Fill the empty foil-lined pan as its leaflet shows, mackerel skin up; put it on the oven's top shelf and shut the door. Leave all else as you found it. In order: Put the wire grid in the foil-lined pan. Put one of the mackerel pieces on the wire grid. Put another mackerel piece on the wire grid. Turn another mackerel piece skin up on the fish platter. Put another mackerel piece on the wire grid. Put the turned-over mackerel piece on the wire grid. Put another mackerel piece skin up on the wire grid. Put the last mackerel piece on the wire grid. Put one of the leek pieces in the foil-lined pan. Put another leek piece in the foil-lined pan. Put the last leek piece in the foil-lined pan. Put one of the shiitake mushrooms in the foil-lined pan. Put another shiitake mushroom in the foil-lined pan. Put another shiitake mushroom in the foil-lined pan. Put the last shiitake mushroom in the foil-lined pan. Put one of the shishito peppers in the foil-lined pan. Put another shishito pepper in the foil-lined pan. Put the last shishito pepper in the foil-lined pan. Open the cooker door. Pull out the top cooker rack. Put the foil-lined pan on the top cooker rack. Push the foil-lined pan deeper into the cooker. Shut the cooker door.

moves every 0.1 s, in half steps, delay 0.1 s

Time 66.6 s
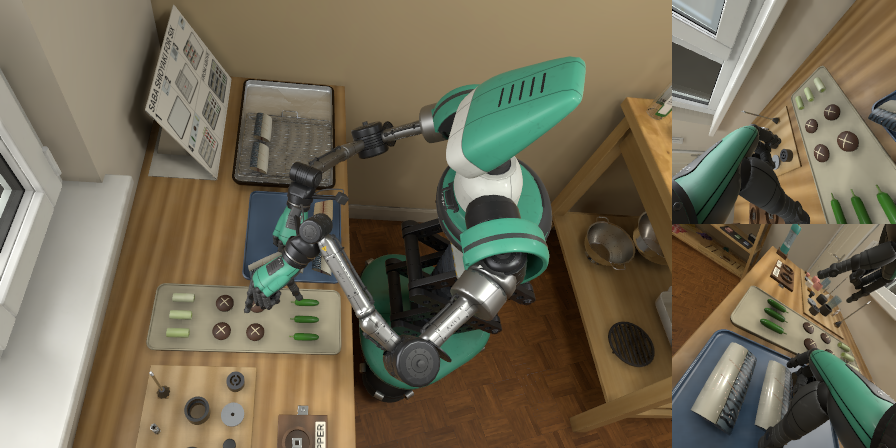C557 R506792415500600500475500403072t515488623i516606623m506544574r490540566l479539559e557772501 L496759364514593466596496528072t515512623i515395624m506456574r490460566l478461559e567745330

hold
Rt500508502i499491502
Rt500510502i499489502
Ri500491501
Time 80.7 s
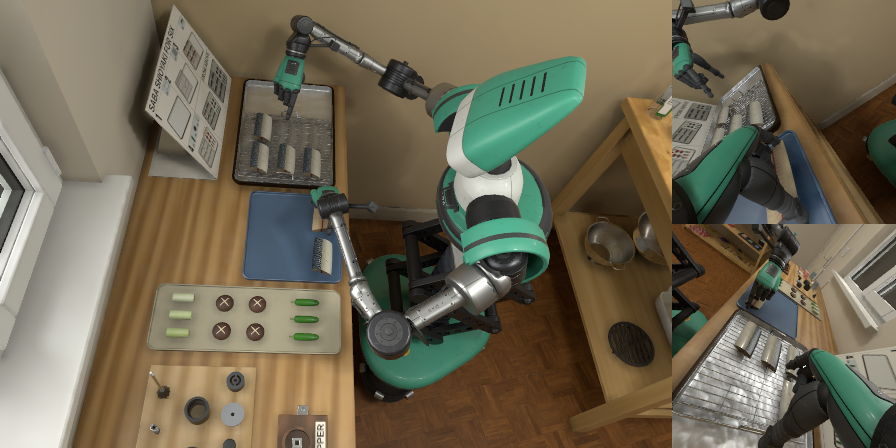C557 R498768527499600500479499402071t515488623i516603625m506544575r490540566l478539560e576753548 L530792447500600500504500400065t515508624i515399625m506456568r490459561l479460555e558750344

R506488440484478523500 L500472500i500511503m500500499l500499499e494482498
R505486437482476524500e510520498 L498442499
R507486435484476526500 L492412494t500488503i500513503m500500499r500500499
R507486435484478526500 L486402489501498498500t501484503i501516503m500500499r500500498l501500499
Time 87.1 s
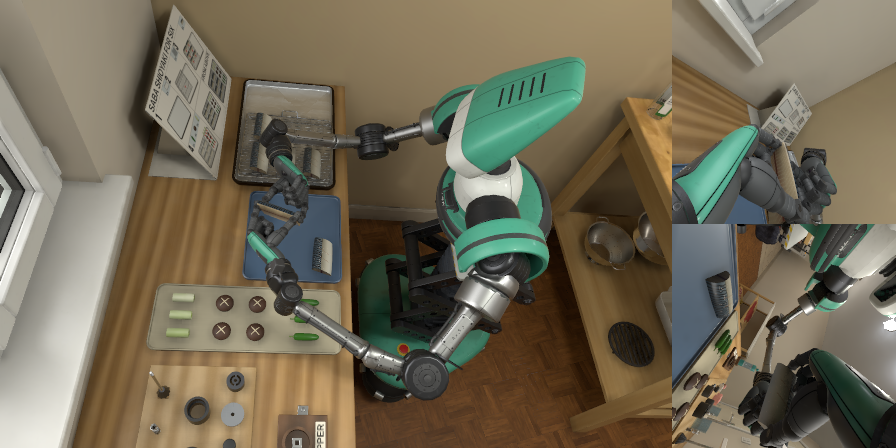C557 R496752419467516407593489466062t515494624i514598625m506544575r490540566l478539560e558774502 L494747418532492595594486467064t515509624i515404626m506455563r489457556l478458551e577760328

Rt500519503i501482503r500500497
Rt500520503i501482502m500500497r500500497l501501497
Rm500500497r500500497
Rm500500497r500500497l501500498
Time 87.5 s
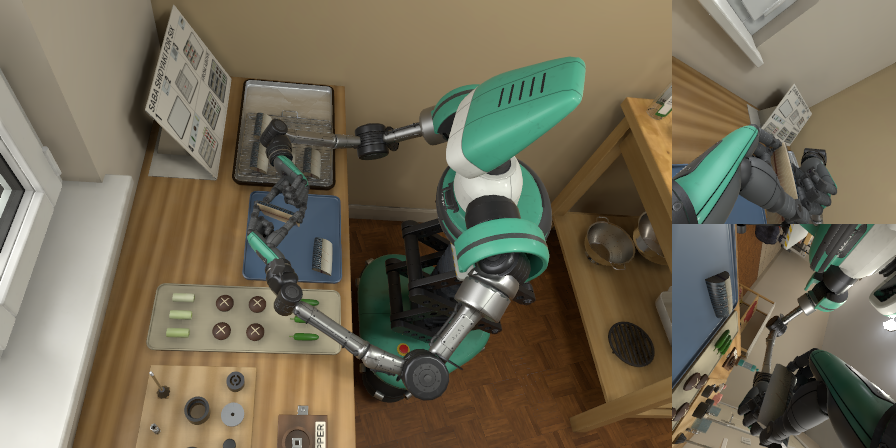C557 R497752419468516407593489466061t515494625i515596627m506544572r490540564l479539558e558774502 L494747418531492595594486468064t515508624i515404626m506455563r489457556l478458551e577760328

Rm500500497r500500497l500500498
R500498500500500500500m500500497r500500497l500500498
Lt500478503i500512502
Rm500500497r500501497l500501498 Lt500484503i500509502
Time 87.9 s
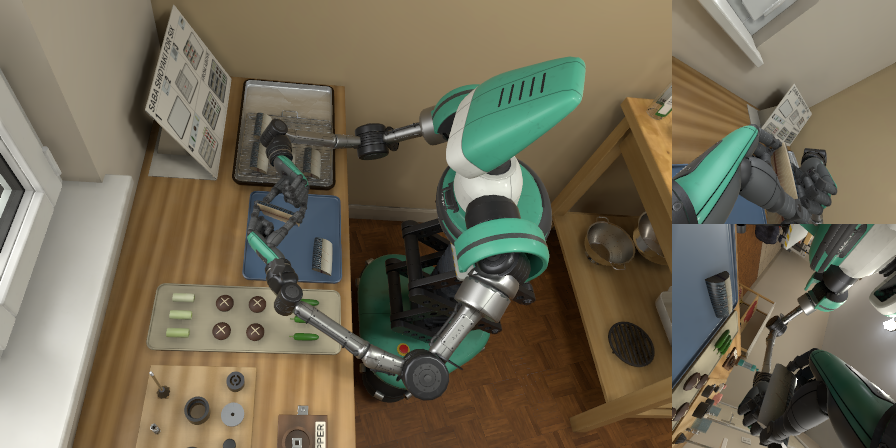C557 R497752419467516407593489466060t515495625i515595627m506544567r490540560l479540555e558774502 L494747418531492595594486468064t515508624i515404627m506455563r489457556l478458551e577760328

Lt500495501i500503501
Rm500500497l500501498 Lt500501500i500499500
Lt501502500i500499500
Rm500501498r500501499l500501499 Lt501501500i500498500
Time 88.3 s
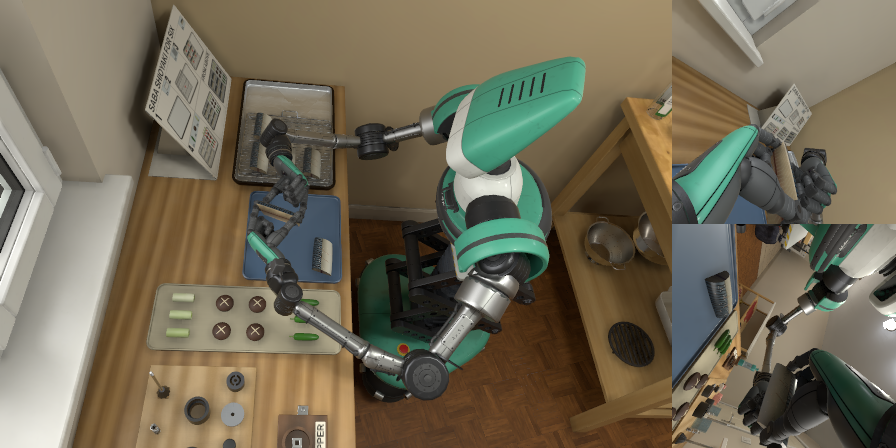C557 R496752419467516407593489466060t515495625i516595626m506544564r490541557l478541552e558774502 L494747418532492595594486468065t514509624i515403626m506455563r489457556l478458551e577760328

Lt500501500i500498500
Lt500501500
Ri500482502r499502499
hold
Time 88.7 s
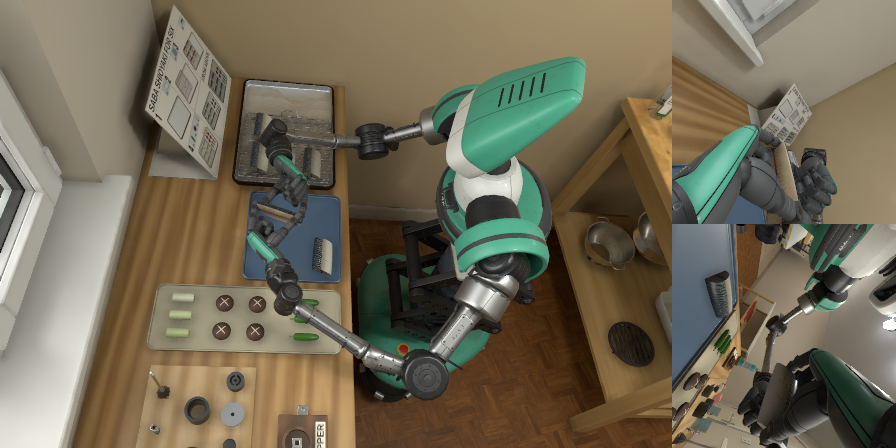C557 R496752419467516407593489466061t515495625i516596626m506545562r490542556l478542551e558774502 L494747418532492595594486468069t515512623i515401626m506455563r489457556l478458551e577760328

hold
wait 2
Lt501499501
hold
hold
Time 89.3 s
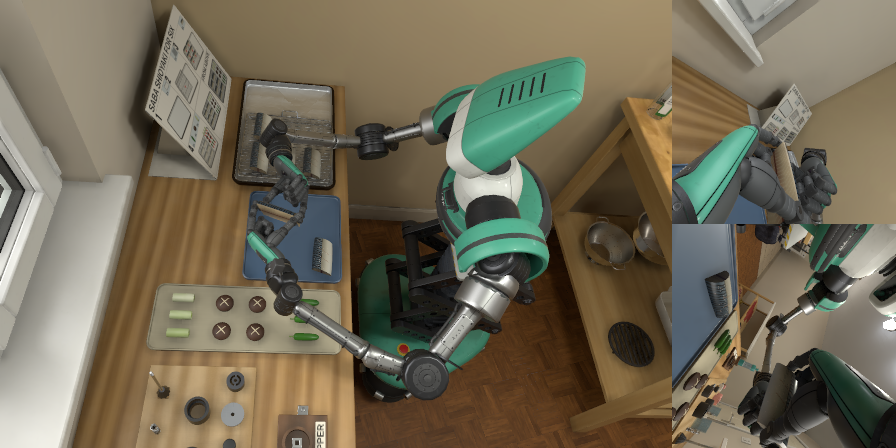C557 R496752419468516407593489466061t515495625i515596626m506545562r490543556l478542551e558774502 L494747418532492595594486468070t515513623i515401626m506455563r489457556l478458551e577760328

hold
Lt499500500
Lt499501500i500497499m500501504r500500503l500501501
Li500495499m500502507r500502506l501502505
Lm500501507r500501503l501502505
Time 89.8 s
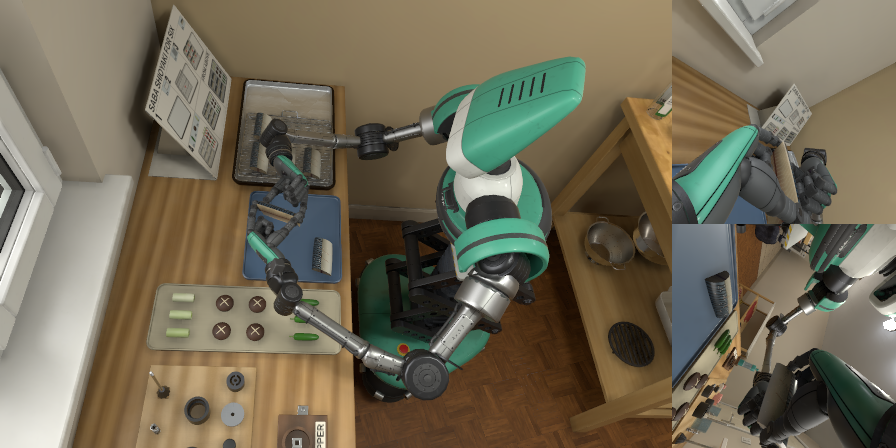C557 R496752419467516407593489466061t515495625i515596626m506545562r490543556l478542551e558774502 L494747418532492595594486468071t515513623i515399625m506455566r490457558l478459551e577760328

Lr500500502
Lr500500502l500500502
hold
Lr500501501
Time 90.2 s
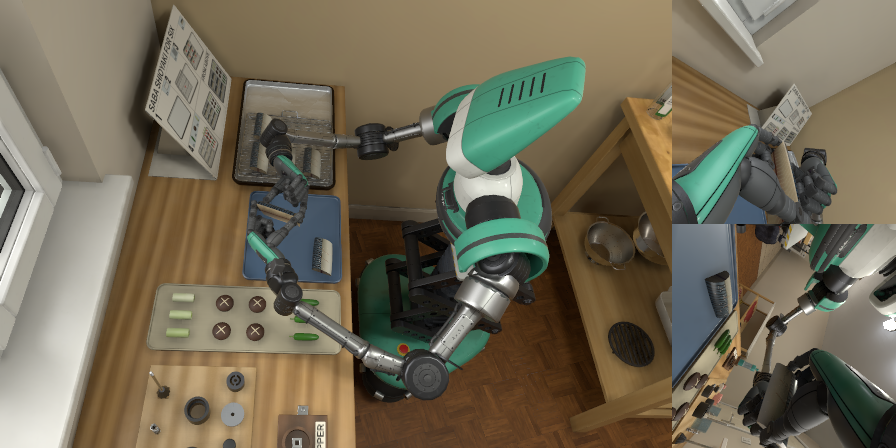C557 R496752419467516407593489466061t515495625i515596626m506545562r490543556l478542551e558774502 L494747418532492595594486468071t515513623i515398625m506456571r490458562l478460556e577760328

L500500497
L493502474r500501501
R503500505 L485504446e507510501
R511496527 L484506425497500503500i500498499m500500501r500500502l501500501e508510499
R519494555501502498500 L490508421494504508500i500497499m500500502r500500502l501500502e505502497
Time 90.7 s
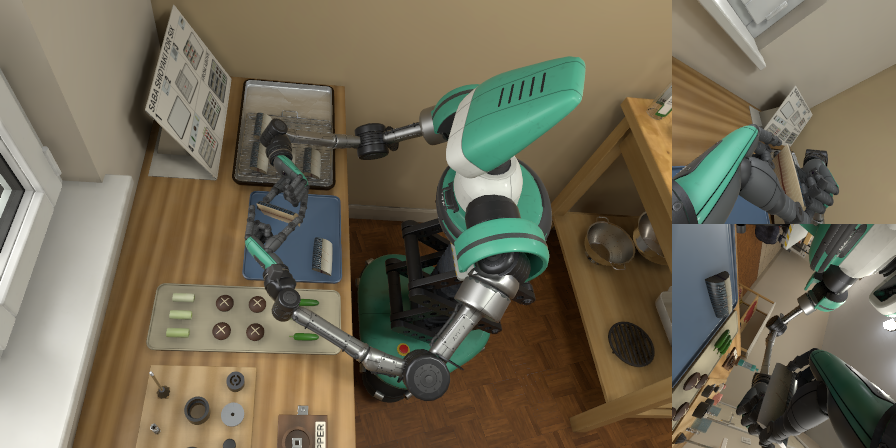C557 R496752419467516407593489466061t515495625i515596626m506545562r490543556l478542551e558774502 L493747414532492595594486468071t515513623i515398625m506456571r490459563l478460557e578760327

R523496573505508491500 L496504439489510517500m500500503e497490497
R523502576511514483500 L501502464484514523500
R521510572516518477500 L503498477480516528500r500501501l500500501
R516516568519520474500 L504500480477514528500
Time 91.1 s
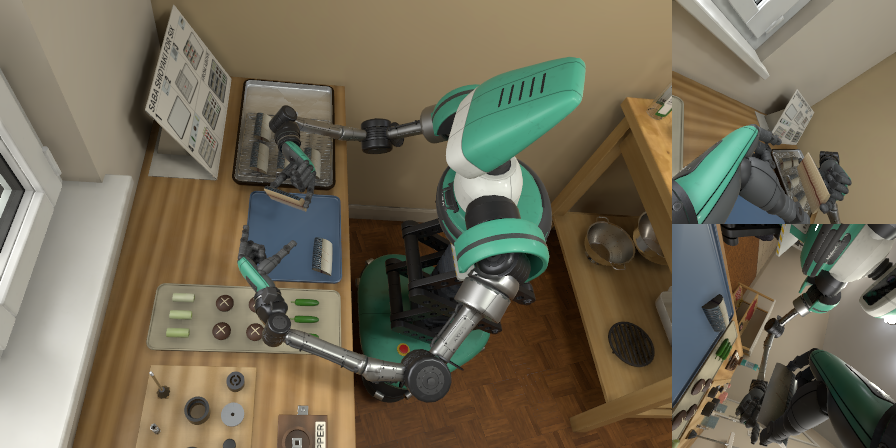C557 R500752432463521409590485460061t515495625i515596626m506545562r490543556l478542551e564777511 L491749400537502593593493463072t515513623i515395624m506456574r490459565l479460559e577759327

R515516567519520474500 L505500478477514528500
R516516565519520474500 L508500478480516528500
R515516567519520474500 L509500479480516528500
R515518567519520474500 L511500480477516528500
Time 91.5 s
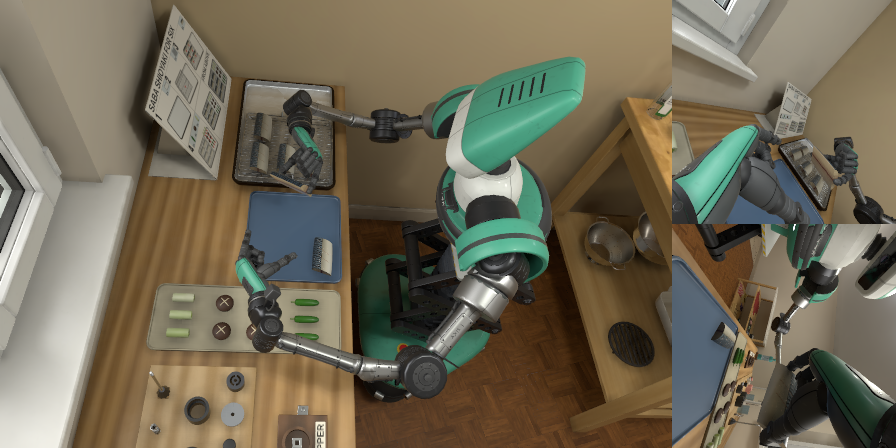C557 R504756446456540419580476445061t515495625i515596626m506545562r490543556l478542551e571778523 L492750395544524587589505454072t515513623i515395624m506456574r490460566l478461559e574756328

R515516567519522474500e537482556 L511500480477516528500
R516516565519522474500e537478556 L511502480477516528500
R513516565518520476500e533476551 L511502480480514528500
R513518565519520474500 L512502482480514528500
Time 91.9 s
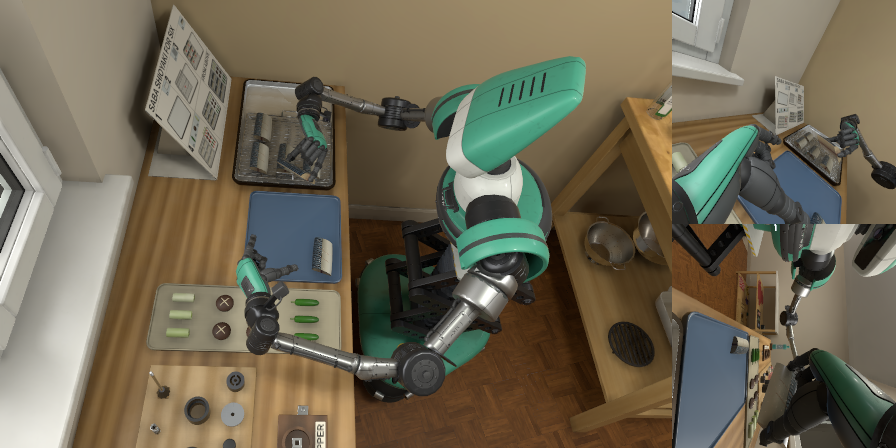C557 R506760461454558433565471430061t515495625i515596626m506545562r490543556l478542551e579775534 L494752391546545576581514443072t515513623i515395624m506456574r490460566l478461559e572752328

R513516565519522474500 L514502480480516528500
R513518565519522474500 L514500480477516528500
R513518565519520474500 L514500480477516528500
R512518564519520474500 L512502482477516528500
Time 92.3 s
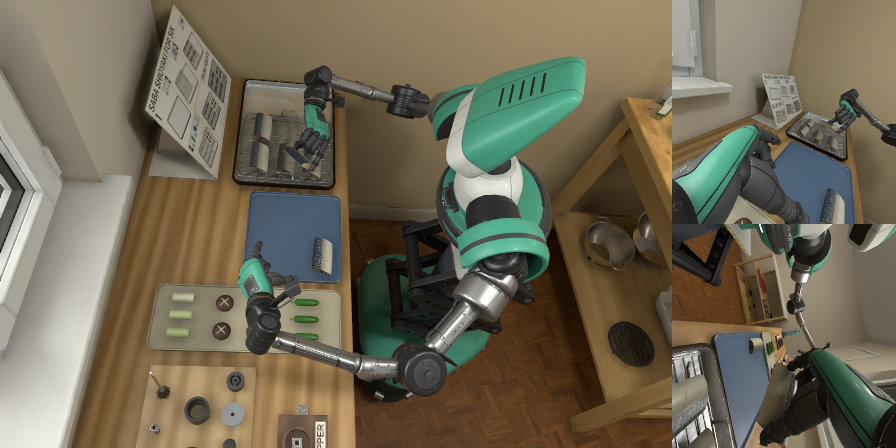C557 R509765475457574448548470418061t515495625i515596626m506545562r490543556l478542551e585770543 L496753386543564564571520433072t515513623i515395624m506456574r490460566l478461559e572750327

R512518564519522474500t500517503i500481502 L512504482480516528500
R512518564519522474500 L514502480480514528500
R512518567519522474500 L514502480478514526500
R511518566519520474500 L515502481477514528500
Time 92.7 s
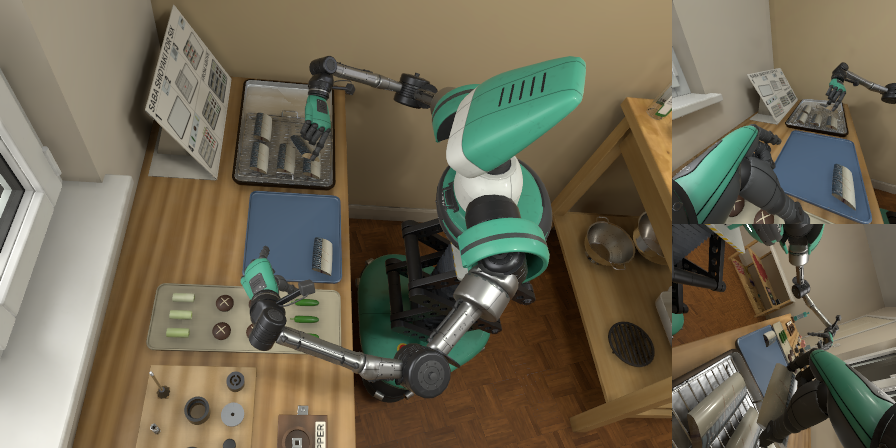C557 R512769489466587465530474408062t515493624i515595626m506545562r490543556l478542551e591764550 L498754382534580549559522422072t515513623i515395624m506456574r490460566l478461559e573747325

R511518566520520472500 L515504481477516528500
R511518566520522472500 L514504480480516528500e517486483
R511518566519522474500e515462523 L514504480480516528500
R512520564519522474500 L515504481478514526500
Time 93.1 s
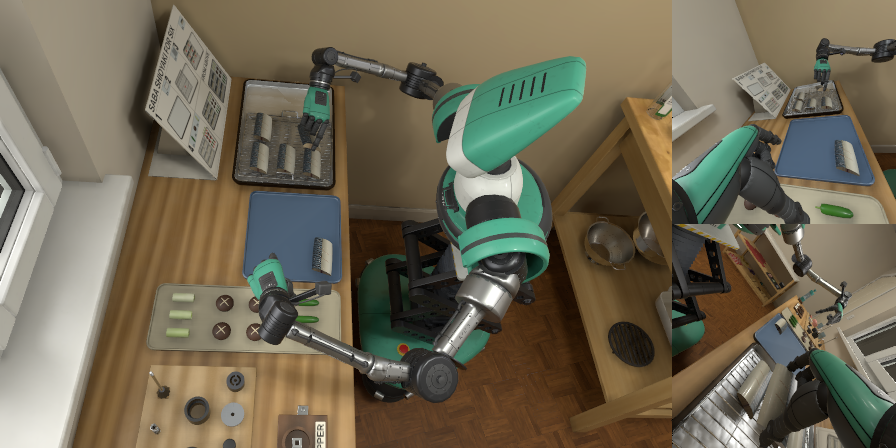C557 R515774503479596481511483402063t515493624i515595626m506545562r490543556l478542551e594758555 L501756377522592533546520414072t515513623i515395624m506456574r490460566l478461559e575745323

R510518563520520475500 L515504481477514528500
R510518560518518478500 L515504481479516529500
R507512545514514483500 L515506481480516528500
R507510529510510488500 L517506480478516526500
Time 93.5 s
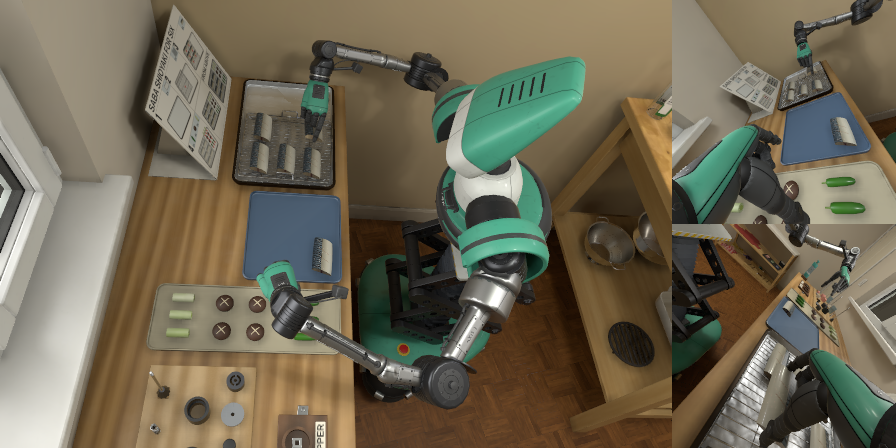C557 R517777515493600494497494400063t515493624i515595626m506545562r490543556l478542551e596751558 L503757373507598519535515408072t515513623i515395624m506456574r490460566l478461559e580743319

R501502514 L514506480480514525500
L514504483481512523500
R500500500500500500500 L510502488488510518500
L508502491491506511500
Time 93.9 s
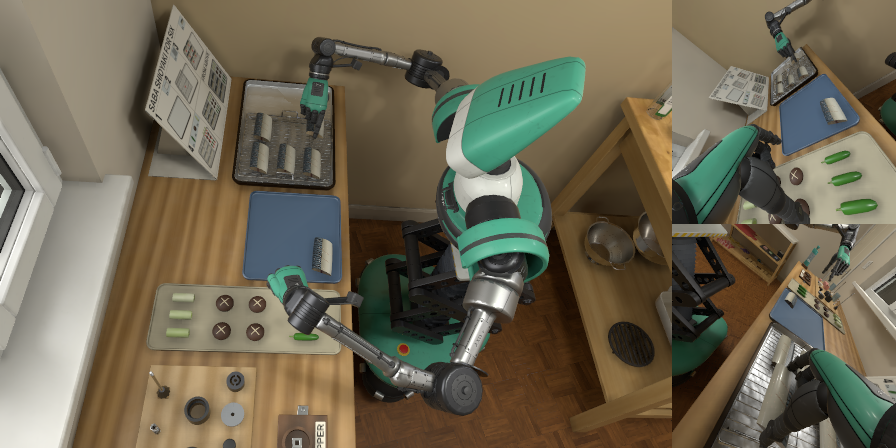C557 R518779520500600500490500400063t515493624i515595626m506545562r490543556l478542551e596750558 L505759368488599503522506403072t515513623i515395624m506456574r490460566l478461559e586742316

L504502495496504505500
hold
hold
R501518498
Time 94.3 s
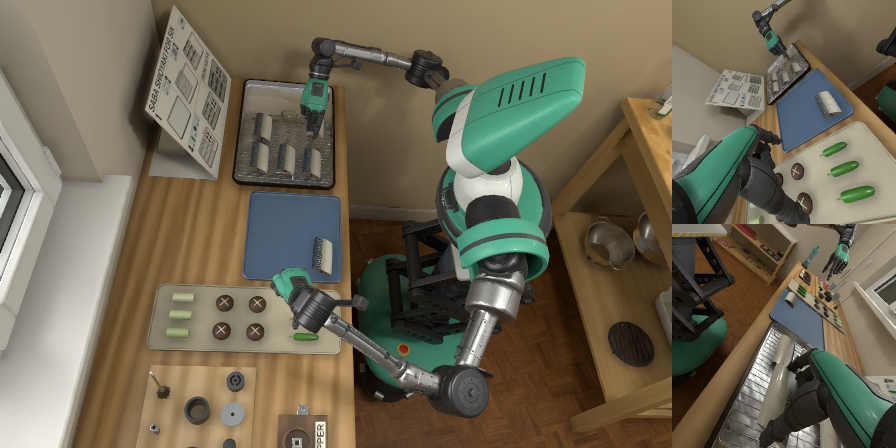C557 R518779520500600500490500400063t515493624i515595626m506545562r490543556l478542551e596750558 L506759367483599500518503402072t515513623i515395624m506456574r490460566l478461559e588741314

R502534501500498500500
R502540501
R500530500
R500526500
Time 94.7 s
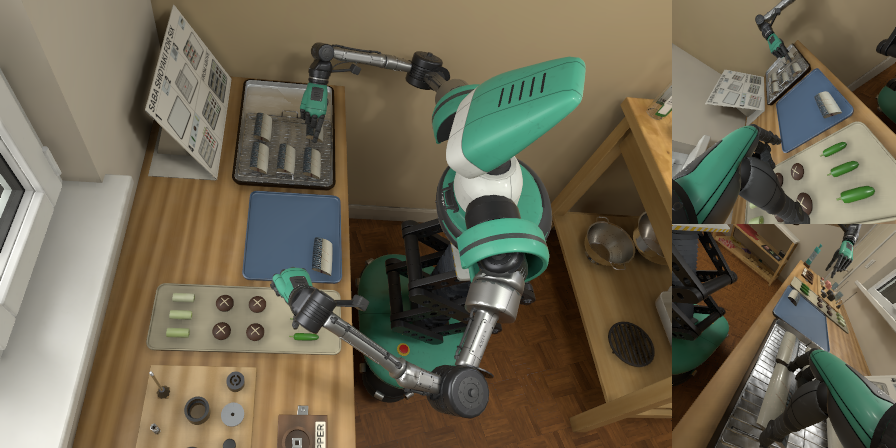C557 R518784521500600500491500400063t515493624i515595626m506545562r490543556l478542551e597752558 L506759367483599500518503402072t515513623i515395624m506456574r490460566l478461559e588741314

R500524500t500515503i501487502
R500516500499500494500t500505501i500496501
R500506500499500489500t500499500i499500500
R497500500499500486500i499500500
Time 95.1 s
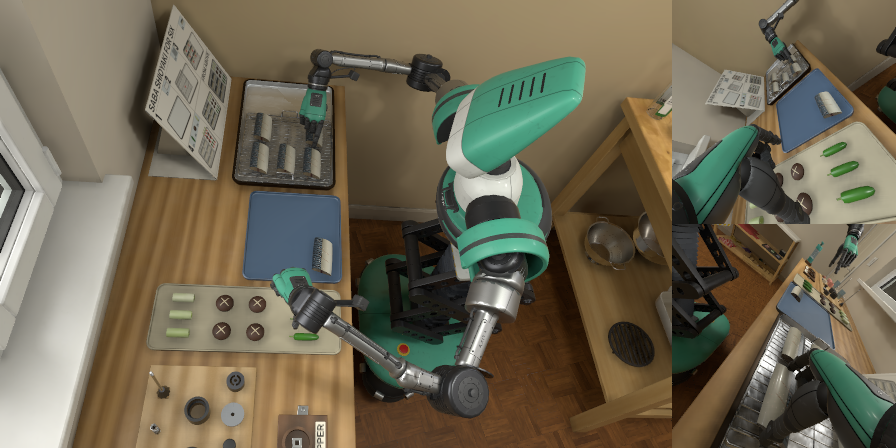C557 R518789521501600500491500400063t515493624i515597626m506545562r490543556l478542551e597753557 L506759367483599500518503402072t515513623i515395624m506456574r490460566l478461559e588741314

R497500500500500487500t500499500i500501500
R497498500499500489500t500499500
R500498500499500489500i501501500
R498498499499500486500
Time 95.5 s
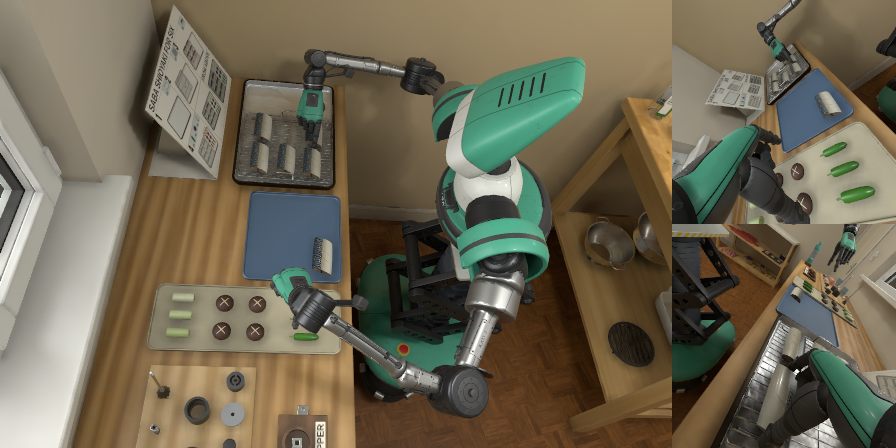C557 R518790521509600500491500400068t515489624i514600626m506545562r490543556l478542551e593755555 L506759367483599500518503402072t515513623i515395624m506456574r490460566l478461559e588741314

R498494499499500489500
R498470499499500492500
R499444494
R495436465500502503500i500503499m500499504r500499502l500499501
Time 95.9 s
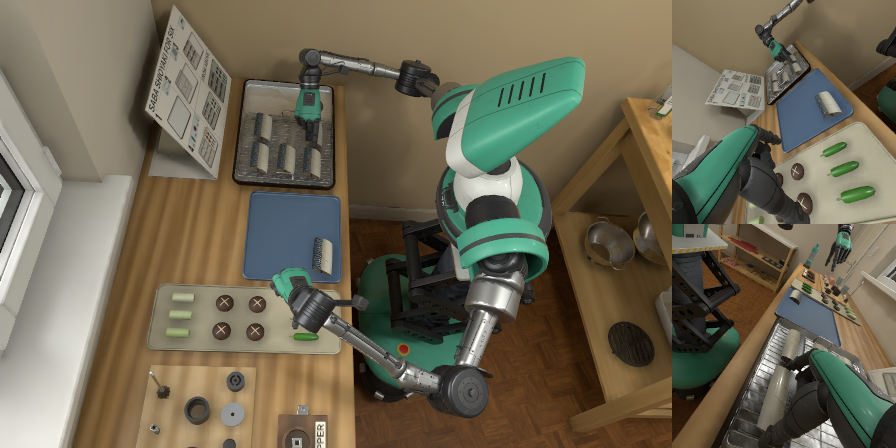C557 R518787520518598498491500400069t515489623i515600625m506545562r490543556l478542551e589756554 L506759367483599500518503402072t515513623i515395624m506456574r490460566l478461559e588741314

R493446430501504506500t500499500i500504499m500499506r500498506l501498505
R491468401501504506500i500504499m500500506r500499504l500499503 L500500500
R488488392499504504500i500503499m500500506r501497504l501499505
R486500388499506504500i500502499m500500505r501498504l501499504
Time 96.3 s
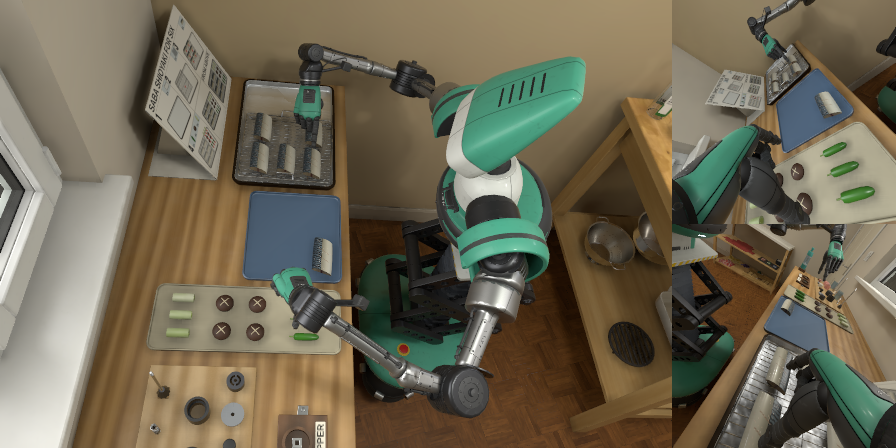C557 R517777511516599499490500401070t515488623i515603625m506544567r490541560l478540554e584756551 L506759367483599500518503402072t515513623i515395624m506456574r490460566l478461559e588741314

R486500388501506506500t500499500m500499504
R488500386501506506500r500500502
R489500387499504507500m500500502r499500502l500500501
R489500387499504507500m500500501
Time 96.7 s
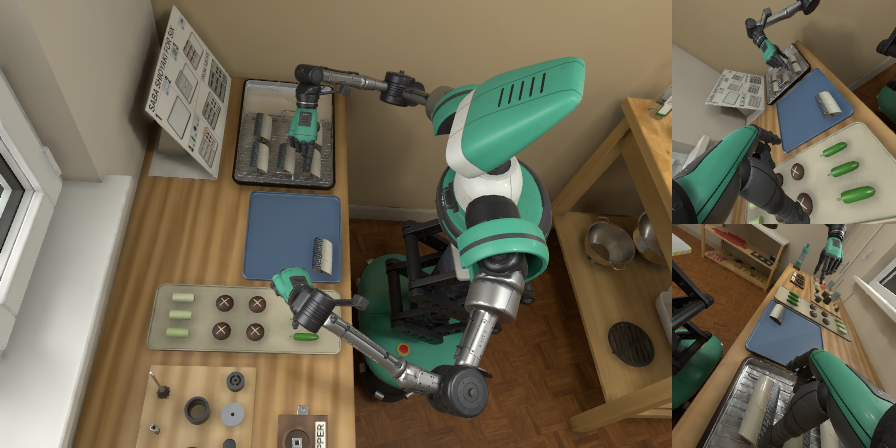C557 R514777485513599499486501401070t515487623i515602625m506543573r491539564l479539559e576761544 L506759367483599500518503402072t515513623i515395624m506456574r490460566l478461559e587741315

R488500386499506507500r500501501e457510452
R488500386501506506500r500501501
R486498388501506506500
R488500386499504507500
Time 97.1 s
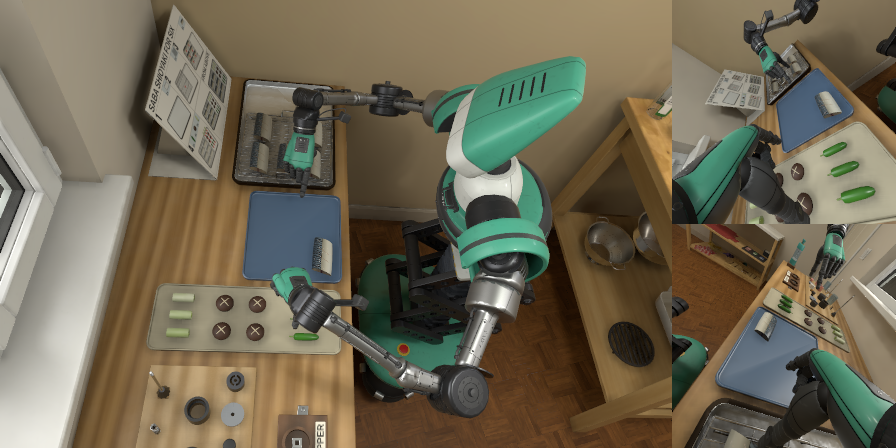C557 R511777462509600499482501402070t515488623i515601625m506543574r490540566l479539560e567764534 L506759367483599500518503402072t515513623i515395624m506456574r490460566l478461559e588741315

R486500388499504507500
R486500388499506507500
R488500389499506507500
R488500389499506507500
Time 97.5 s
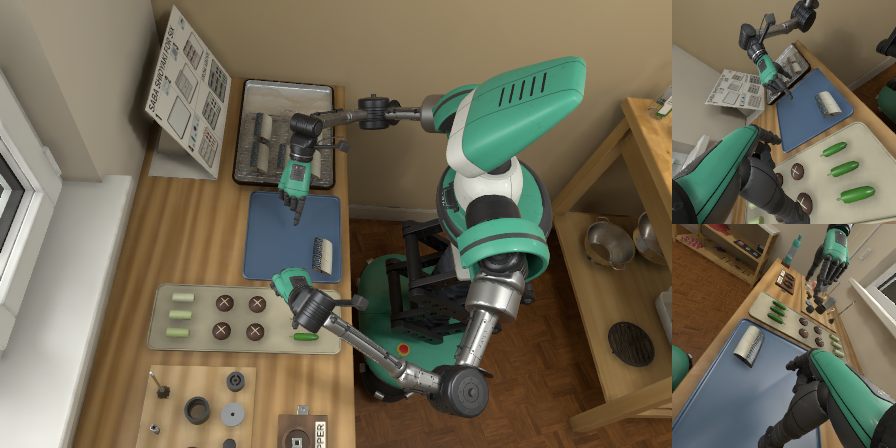C557 R508777439505600500479501402070t515488623i515601625m506543574r490540566l479539560e558765520 L506759367483599500518503402072t515513623i515395624m506456574r490460566l478461559e588741315

R488500395501504506500
R490502414501504506500
R493502440
R496500471
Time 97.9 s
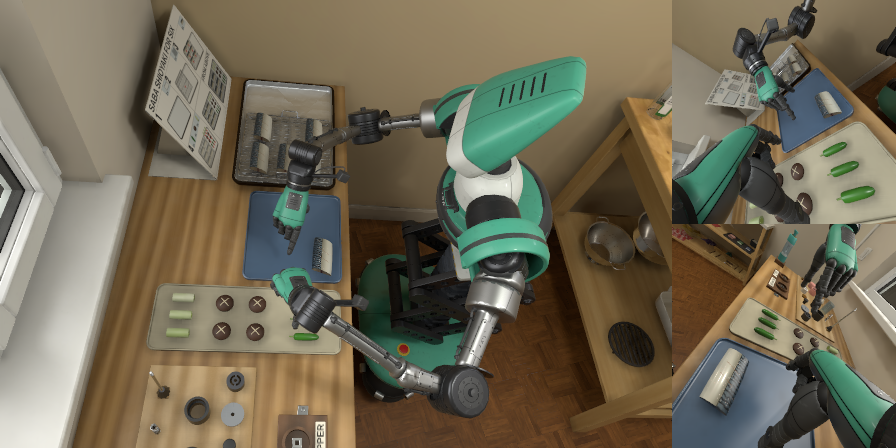C557 R506777418502600501476501403070t515488623i515601625m506543574r490540566l479539560e552763505 L506759367483599500518503402072t515513623i515395624m506456574r490460566l478461559e588741315

R499500492
hold
hold
hold
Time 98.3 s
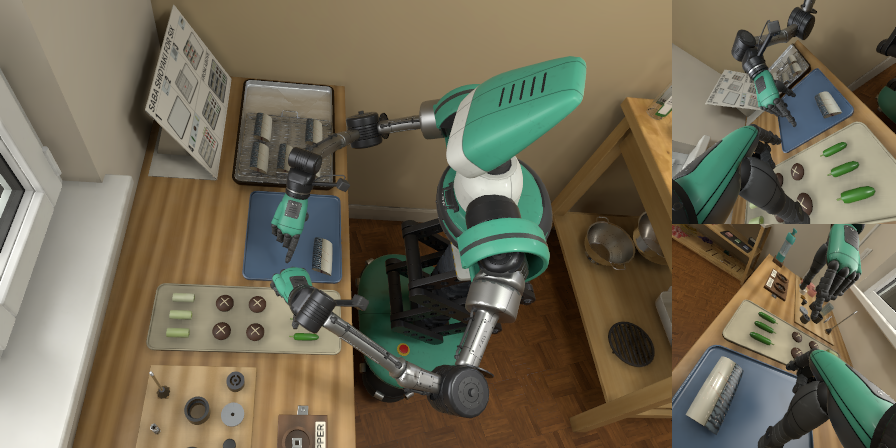C557 R505777414501600500476500403070t515488623i515601625m506543574r490540566l479539560e551763502 L506759367483599500518503402072t515513623i515395624m506456574r490460566l478461559e588741315

hold
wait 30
R503500500
R524508499500502500500
R549520497
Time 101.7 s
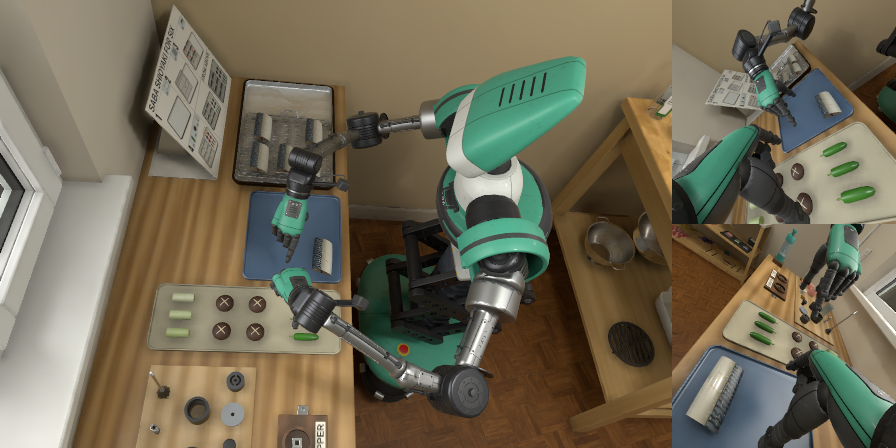C557 R506777414500600500476500403070t515488623i515601625m506543574r490540566l479539560e551763502 L506759367483599500518503402072t515513623i515395624m506456574r490460566l478461559e588741315

R576530496499502502500
R586536496499504502500
R573544496
R549550497
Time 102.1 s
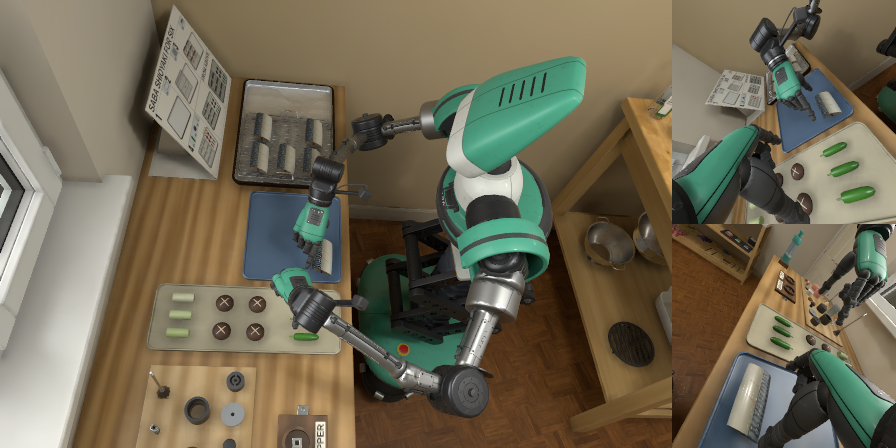C557 R521784413499600499473499404070t515488623i515601625m506543574r490540566l479539560e556769506 L506759367483599500518503402072t515513623i515395624m506456574r490460566l478461559e588741315

R524548499501500498500
R508536499
R500520500
hold
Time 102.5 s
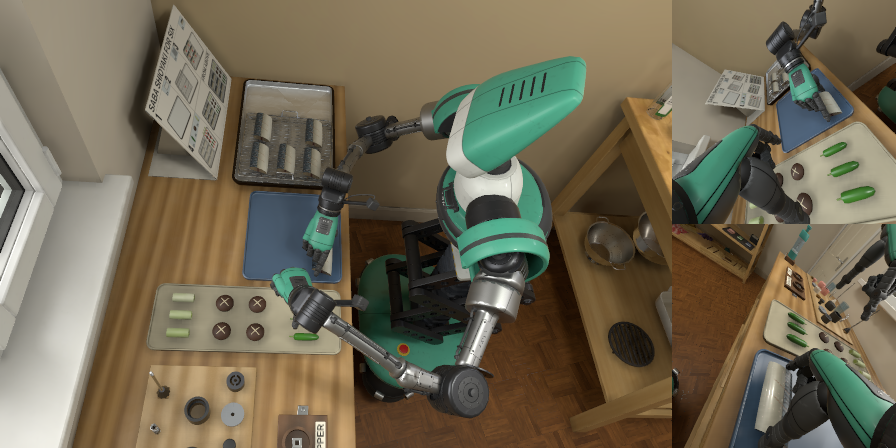C557 R525792413500600500473500404070t515488623i515601625m506543574r490540566l479539560e560774509 L506759367483599500518503402072t515513623i515395624m506456574r490460566l478461559e588741315

hold
Rt500505501i500498500
Ri500496500
Rt500505501i500499500
Rt500512503i500496501m500500499r500500499l500500499
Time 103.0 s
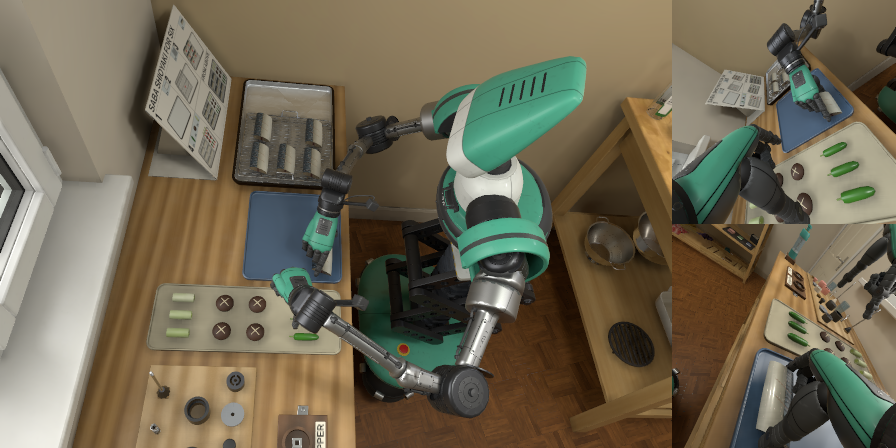C557 R525793413500600500473500404068t515489623i515599626m506543574r490540566l479539560e561774509 L506759367483599500518503402072t515513623i515395624m506456574r490460566l478461559e588741315

R502494501m500500497r500500497l500500498
R502472501t500512503i500496501l501500497
R499444504i500494501m500500497r500500497
R495422519t500511502i500493501m500500497r500501498l500501498
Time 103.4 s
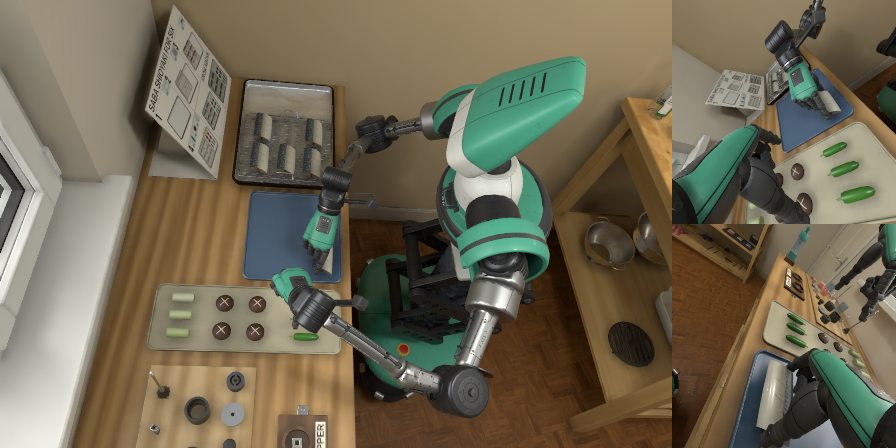C557 R525789413500600500473500404064t515492624i515598626m506544571r490540563l479539557e560774509 L506759367483599500518503402072t515513623i515395624m506456574r490460566l478461559e588741315

R490418541t500512502i500491502m500500497r500501498l500501498
R481444573t500514503i500491502m500500497r500501498
R475476596t500516503i500491502r500501498l500500498
R473498608t500516503i500490502m500501498r500501498
